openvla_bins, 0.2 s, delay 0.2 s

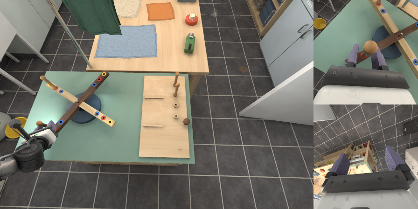R 603 290 155, 12 34 93, -24 92 -31, 94. L -473 99 633, -31 -44 85, 92 -36 15, 36. Base. Head 2 66. Camera 738, 0 -41 -91

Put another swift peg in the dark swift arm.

128 128 128 128 128 128 255 137 126 108 128 129 131 106 128 128 128 128 128
